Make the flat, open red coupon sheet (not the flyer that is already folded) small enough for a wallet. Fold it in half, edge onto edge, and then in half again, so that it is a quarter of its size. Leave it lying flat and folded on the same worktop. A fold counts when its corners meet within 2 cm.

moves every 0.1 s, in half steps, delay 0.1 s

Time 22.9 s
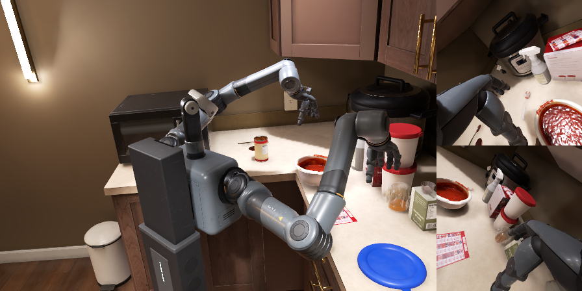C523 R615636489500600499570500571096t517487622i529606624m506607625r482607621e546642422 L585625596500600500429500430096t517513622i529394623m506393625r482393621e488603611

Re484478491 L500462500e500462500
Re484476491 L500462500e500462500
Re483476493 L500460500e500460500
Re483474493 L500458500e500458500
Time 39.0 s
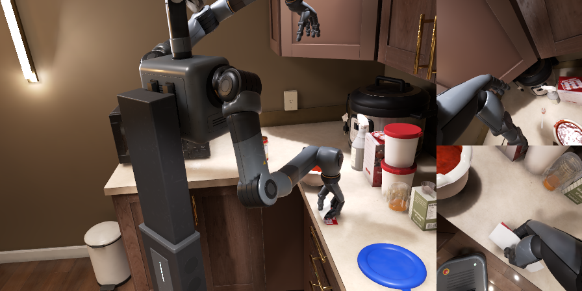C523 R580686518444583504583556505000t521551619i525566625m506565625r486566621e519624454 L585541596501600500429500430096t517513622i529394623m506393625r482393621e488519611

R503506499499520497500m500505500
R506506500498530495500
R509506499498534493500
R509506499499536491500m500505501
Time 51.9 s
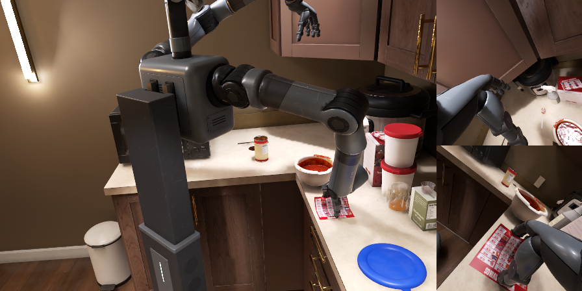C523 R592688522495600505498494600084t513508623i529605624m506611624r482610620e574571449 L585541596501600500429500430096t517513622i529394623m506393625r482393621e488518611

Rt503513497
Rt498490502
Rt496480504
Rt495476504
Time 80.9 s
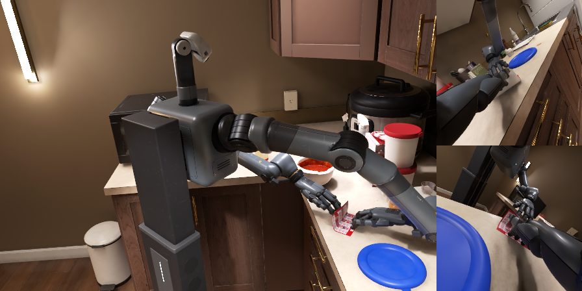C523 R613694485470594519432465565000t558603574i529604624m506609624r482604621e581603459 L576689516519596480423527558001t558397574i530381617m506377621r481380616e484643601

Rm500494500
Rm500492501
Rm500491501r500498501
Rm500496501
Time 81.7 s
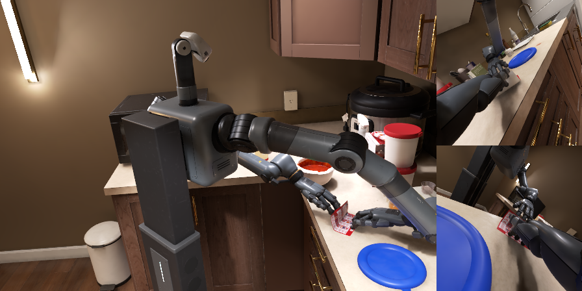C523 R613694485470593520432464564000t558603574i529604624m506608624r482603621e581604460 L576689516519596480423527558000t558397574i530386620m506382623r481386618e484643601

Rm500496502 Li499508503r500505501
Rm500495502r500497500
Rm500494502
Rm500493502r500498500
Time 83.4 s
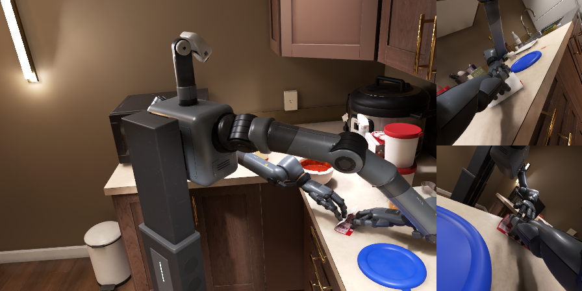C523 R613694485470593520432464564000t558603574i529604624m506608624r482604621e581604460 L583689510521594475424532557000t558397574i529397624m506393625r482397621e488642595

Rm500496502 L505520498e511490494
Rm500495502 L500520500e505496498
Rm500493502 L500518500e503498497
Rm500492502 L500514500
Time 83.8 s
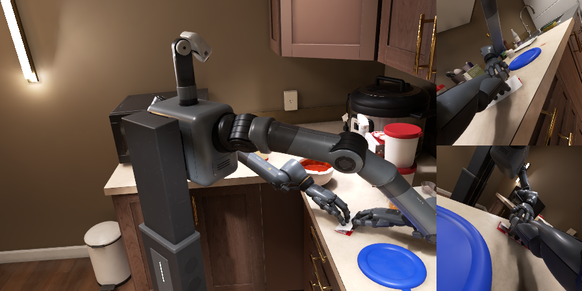C523 R613694485470593520432464564000t558603574i529604624m506608624r482604621e581604460 L585693508520595475424531557000t558397574i529397624m506393625r482397621e492639593

Rm500492502
hold
Rm500493501
hold
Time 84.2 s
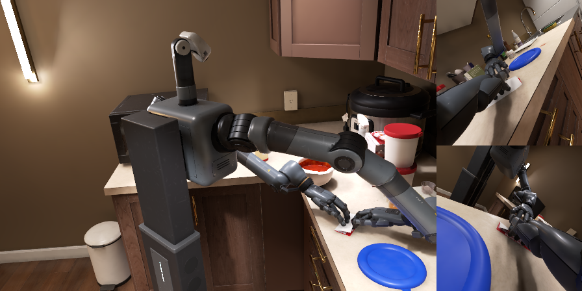C523 R613694485470593520432464564000t558603574i529603624m506607625r482603621e581604460 L585693508522594474425533557000t558397574i529396624m506392624r482396621e491640593

L500502500e510486506
Rm500493501 L501490503e518472514
L510486513e519466516
L520488530
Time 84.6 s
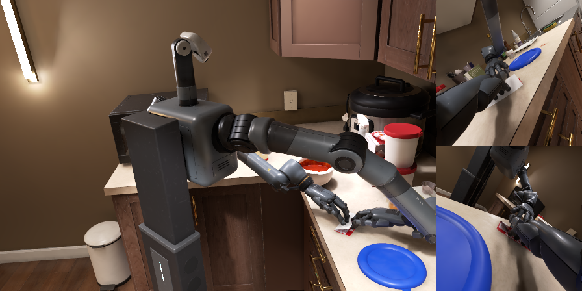C523 R613694485470593520432464564000t558603574i529604624m506608624r482604621e581604460 L585692509521595475424532557000t558397574i529397624m506393625r482397621e492637595

L524496537
Rm500491502 L523502533
L515512521
L507520509
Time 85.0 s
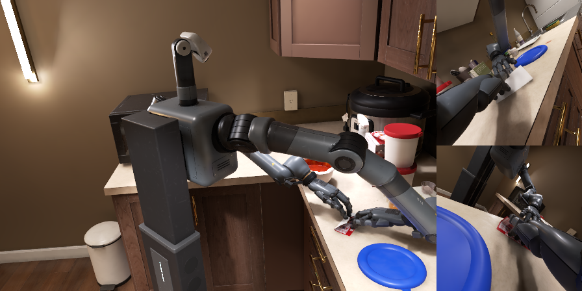C523 R613694485470593520432464564000t558603574i529604624m506607624r482604621e581604459 L589691515520595475424531557000t558397574i529397624m506393625r482397621e495631598

Rm500490502 L502522501
L500522500
Rm500491502 L500522500
Rm500496501
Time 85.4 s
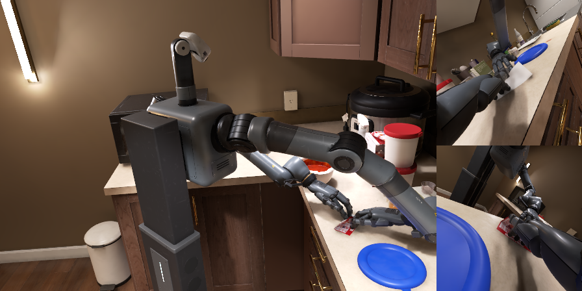C523 R612694485470593520432464564000t558603574i529603624m506606625r482603621e581604460 L590694517522594474425533557000t558397574i529396624m506391624r482395621e495633597

Rm500500501 L503520499
Rm500501500
L503518499
L503508499
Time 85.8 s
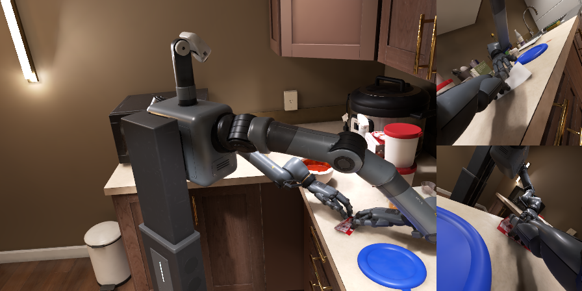C523 R613694485470593520432464564000t558603574i529603624m506607624r482603621e581604460 L590694517523594473425535557000t558397574i529395624m506391624r482395621e494634597

L503496499
L497488490
Rm500497502 L488484480
Ri500496502m500495502 L475488466
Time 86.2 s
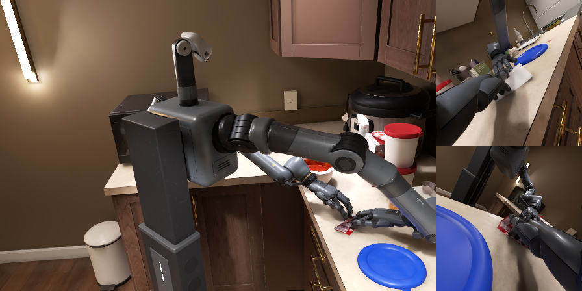C523 R613694485470593520432464564000t558603574i529605624m506609624r482605621e581604459 L589692515521595475424532557000t558397574i529397624m506393625r482397621e495632597

Rm500493503 L463496453e491520490
Ri500498501m500491502 L461498446e494514487
Ri500498501m500491502 L464500449
Rm500490501 L474506464
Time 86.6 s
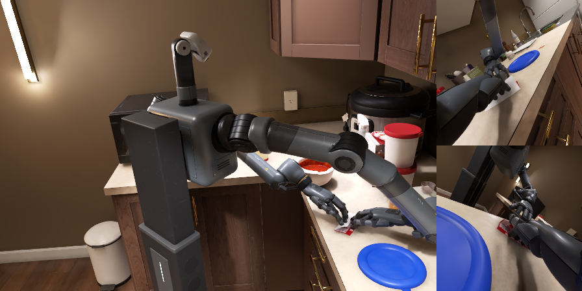C523 R613694485470593520432464564000t558603574i529603625m506608625r482603621e581604459 L582691505520595475424531557000t558397574i529397624m506393625r482397621e493636596

Ri500499500 L486514481
Rm500490500 L495518491
L499520497
Rm500492500
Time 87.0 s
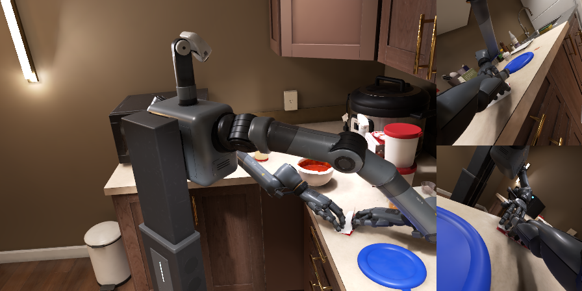C523 R613694485470593520432464564000t558603574i529602625m506607624r482603621e581604460 L579693501521595475424532557000t558397574i529397624m506393624r482397621e491640593

Ri500498501m500498501 L502514501
R503510497i499494502m500500501 L503512499
Ri499493502m500500501
Ri500495501 L502510501
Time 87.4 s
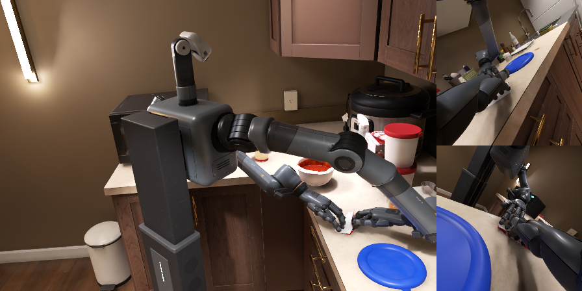C523 R613694485470593520432464564000t558603574i529602625m506607624r482604621e581604460 L579693501522594474424533557000t558397574i529396624m506392624r482396621e490641592

Ri500496501 L502502501
Ri500497501 L501492503
L502482507
L503474514
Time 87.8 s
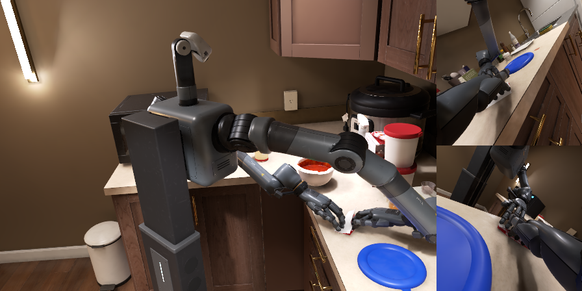C523 R613694485470593520432464564000t558603574i529603624m506608624r482604621e581604460 L578693502521594475424532557000t558397574i529397624m506392625r482397621e491640593

Rm500497501 L504474527
Rm500496501 L505478536
R501508498i499495501m500495502 L505486536
Ri500496501m500494502 L505494532
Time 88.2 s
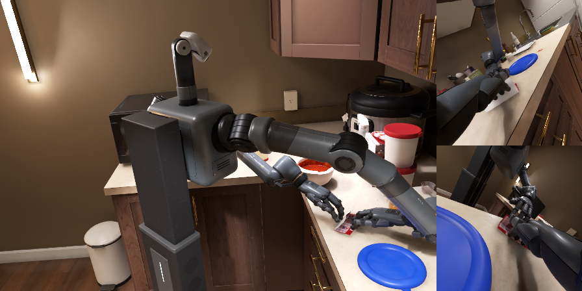C523 R613694485470593520432464564000t558603574i529603625m506608624r482604621e581604460 L579687508521595475424531557000t558397574i529397624m506393625r482397621e492636599

Rm500494502 L503498520
Rm500493501
L502500501
R501510498
Ri500497501 Lt506503500i500498499r500499500
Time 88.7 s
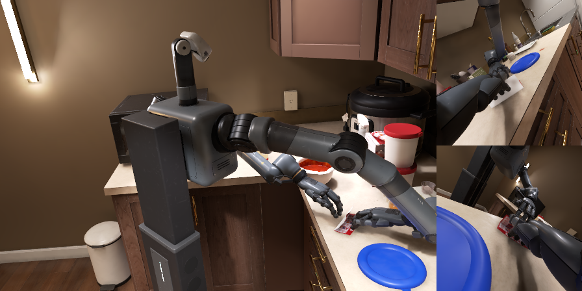C523 R613694485470593520432464564000t558603574i529602625m506607625r482603621e581604460 L579686511520595475424531557000t558397574i529397624m506393625r482397621e491634602

Ri500496501m500493501 Lt505508504
Lt507509504i500498500
Ri500495501 Lt508511505i500501501
Ri499493502 Lt504511505i500501501
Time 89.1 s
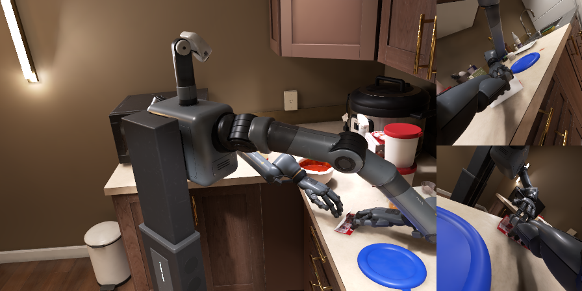C523 R613694485469593520432464564000t558603574i529602625m506607624r482603621e581604460 L579686511520595475424531557000t564405578i529395624m506393625r482396621e491633602

Ri499492502m500496501 Lt500511504i500499500
Rm500499500 Lt495508503i500499500
Rm500500501 Lt491504501
Ri499492502 Lt488501499
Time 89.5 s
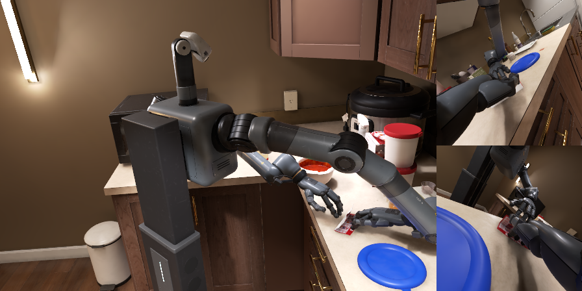C523 R613694485469593520432464564000t558603574i529602625m506607624r482603621e581604460 L579686511520595475424531557006t564417583i529395624m506393625r482396621e491634602

Lt488499498
Rm500499500 Lt491500500
Ri499492502 Lt494500501
Ri499493502m500498500 Lt495501502
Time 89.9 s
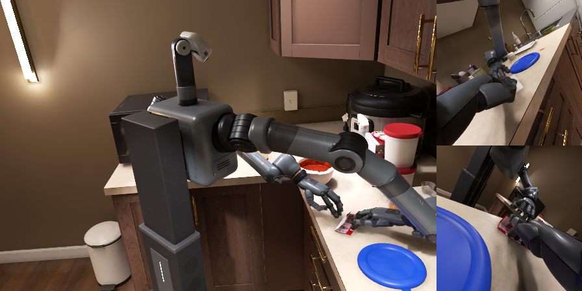C523 R613694485469593520432464564000t558603574i529602625m506608624r482603621e581604460 L579686511520595475424531557006t550417582i529395624m506393625r482396621e491634602

Lt496501502
L493496508t496501502
Ri499495501m500499500 L477490519503500499500t496501502
R492508499495510496500i500496501 L467486534503496499500t495500502
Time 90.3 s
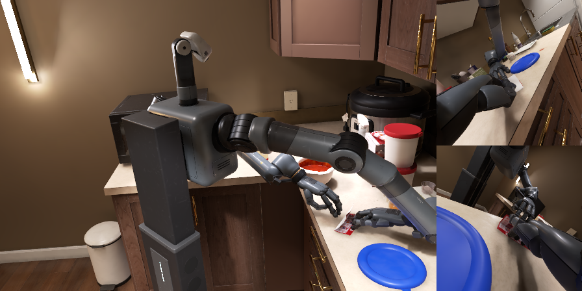C523 R613694485469593520432464564000t558603574i529602625m506608624r482603621e581604460 L578685512521595476424531557007t544418585i529395624m506393625r482396621e491633603

R482508497495522496500i500498501 L460486547502490501500t495500502e458508546
R473510498497530497500i500504499 L459490555502484501500t495500502e449512547
R470510499497532497500i501508497 L461494560502478501500t495500501
R470508501496534499500i501507497 L466494560501478503500t495500500
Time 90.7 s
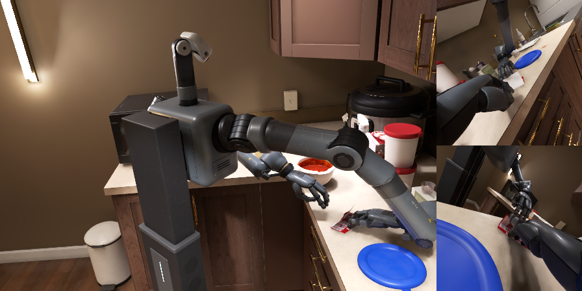C523 R609694485473593524444464575000t558603574i529604624m506609624r482604621e579599454 L569683523523595479419531550008t538419588i529395624m506393625r482396621e482635612

R468506500496534499500i501507497m500496502r500498501 L472496555501480503500t495499500
R468506500496534499500i500499500m500494502r500497501 L495502530501480503500t495499499
R467506502496534499500i500497501m500492503r500495501 L522508500502482505500t495498498
R469508503496534499500i500497501m500491503 L534508485502484505500t496498498
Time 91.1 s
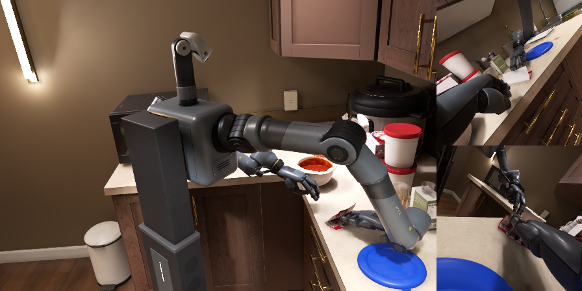C523 R603694486480593530465465587000t558603574i529604624m506608624r482604621e574591447 L566682533524596483412529537010t532420590i529394623m506393625r482396621e471640617

R469510503496534500500m500491503r500498500 L533506483503488503500
R467510506496532500500m500492502r500501500 L520504488501494503500
R464510509494532500500
R463510511494534500500i500501500m500493500
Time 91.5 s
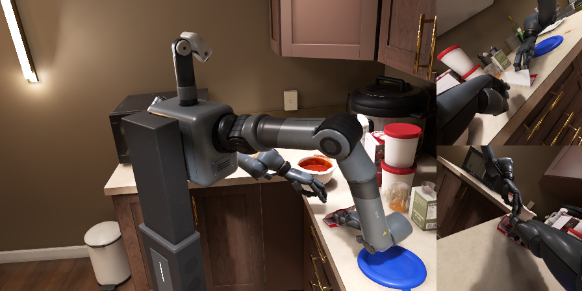C523 R597694487489593535488464592000t558603574i529602625m506607625r482602621e568584442 L571683530523596486408526531010t529419590i529393623m506393625r482396621e476642611

R466510510494534500500
R466510510494534500500m500495499
R468510511496532500500m500498500
R469508513495532502500m500500501
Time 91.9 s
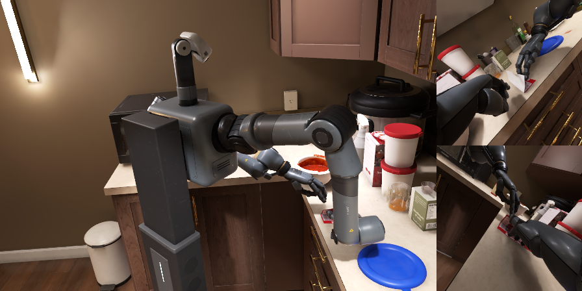C523 R590694490498593537512464592000t558603574i529604624m506607624r482603621e564578439 L571683530523596486408526531010t529419590i529393623m506393625r482396621e476642611

R468506515495534502500
R468506515495530502500
R473506513495526502500
R482506508495516502500m500496501r500498500
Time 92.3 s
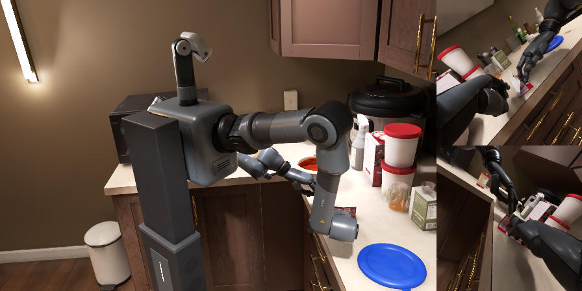C523 R584694493506593536534464587000t558603574i529605624m506609624r482605621e561574438 L571683530523596486409526531010t529419590i529393623m506393625r482396621e476642611

R490506503495506502500m500495502
Rm500493502
Rm500492503
Rm500490503 L501502498502498501500
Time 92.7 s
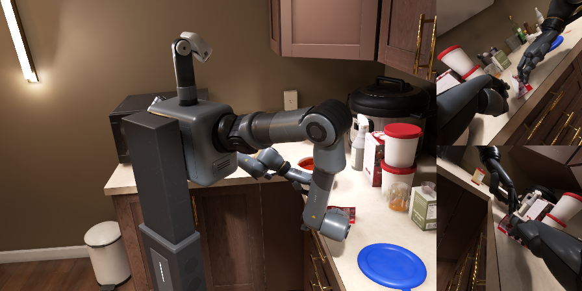C523 R583694494509593535539464585000t558603574i529605624m506609624r482604621e560573438 L571683530523596486409526531010t529419590i529393623m506393625r482396621e476642611

Rm500489502 L499508487504498500500
Rm500488501 L496514473508500497500
L495520468
Rm500488501 L495524470503500499500
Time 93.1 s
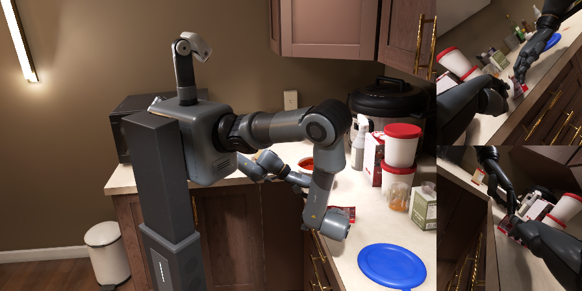C523 R583694494509593535538464585000t558603574i529603624m506608625r482603621e560573438 L570685527524597490409526531010t529419590i529393623m506393625r482396621e477644608

Rm500488501 L494528478e502510484
L494528487
Rm500496501 L498524493
Rm500499501 L500522496
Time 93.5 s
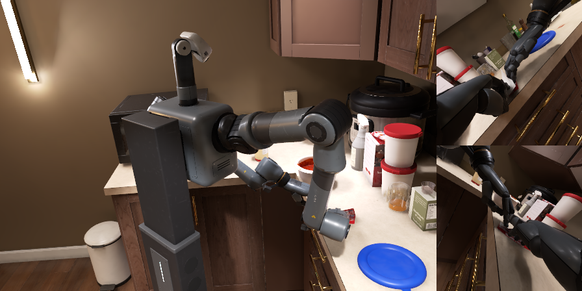C523 R583694494509593535538464585000t558603574i529603624m506606624r482603621e560573438 L569691522524597491409526531010t529419590i529393623m506393625r482396621e477647604

Rm500500501 L501514498
L500510500
hold
R500508500
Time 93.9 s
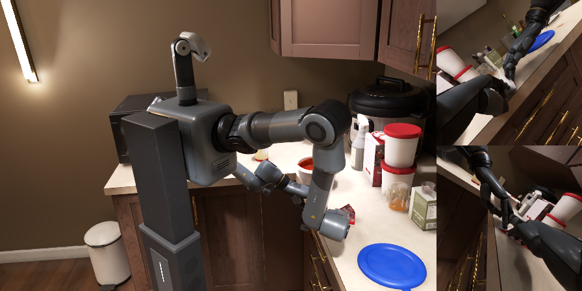C523 R583694493509593535539465585000t558603574i529604624m506608624r482603621e560573438 L569693522526596491409527531011t529419590i529392623m506392624r482396621e476648603

Rm500496501
R501506498m500495501
R497498492m500494502
R494488483m500493502e475482488
R493474469497492501500m500498501e468474487
R494460461500482500500m500502499
